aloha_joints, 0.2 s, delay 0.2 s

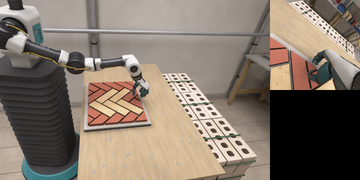R joints 57 -15 40 -6 -74 -2, 657 -62 960, -23 -2 -97, 95 23 -23, 37, tips 16 19 125, 24 71 126, 7 71 126, -10 42 57, -22 41 52. Torso joints 424. Base. Camera 597 -971 1616, 3 82 -57, 100 2 8
[0.992, -0.257, 0.705, -0.100, -1.296, -0.030, 0.39, 0.016, 0.019, 0.125, 0.024, 0.071, 0.126, 0.007, 0.071, 0.126, -0.010, 0.042, 0.057, -0.022, 0.041, 0.052, 0.424, 0.000, 0.000, 0.000]

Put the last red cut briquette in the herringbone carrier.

[0.851, -0.262, 1.177, -0.118, -1.629, -0.093, 0.84, 0.015, -0.001, 0.125, 0.024, 0.095, 0.126, 0.007, 0.094, 0.126, -0.010, 0.040, 0.065, -0.021, 0.039, 0.058, 0.424, 0.000, 0.000, 0.000]
